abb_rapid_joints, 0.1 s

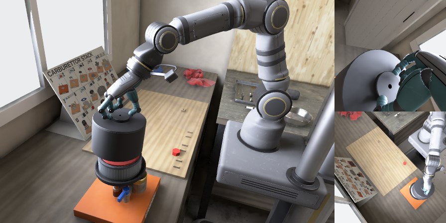R joints -6 14 35 95 -6 38 -3, 440 318 1113, -1 -1 -100, 71 70 -1, 27, tips 13 12 91, 13 66 92, 5 38 53. Torso joints 585. Base. Camera 209 779 1430, 21 -84 -49, -95 -29 9
MoveAbsJ [-5.9,13.6,35.5,94.7,-6.4,38.1,-2.8], vmax, fine, tool0;
g_MoveTo 27.0;
Set_thumb [13.3,12.2,91.2];
Set_index [13.3,65.5,91.7];
Set_middle [5.4,38.0,53.1];
Set_torso [585.0];
Set_base [0.0,0.0,0.0];

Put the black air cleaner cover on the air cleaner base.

MoveAbsJ [-6.4,14.5,34.9,97.2,-7.5,34.8,-2.2], vmax, fine, tool0;
g_MoveTo 11.9;
Set_thumb [13.9,17.3,90.2];
Set_index [14.1,59.3,90.2];
Set_base [0.0,-0.1,0.0];
